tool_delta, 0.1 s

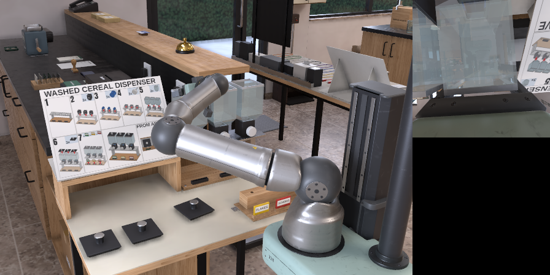R -65 466 1585, -46 35 82, -87 -1 -49, 100. Base. Camera 809, 0 38 93, 100 0 0

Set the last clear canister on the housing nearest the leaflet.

R501500500500501499510 B500500500
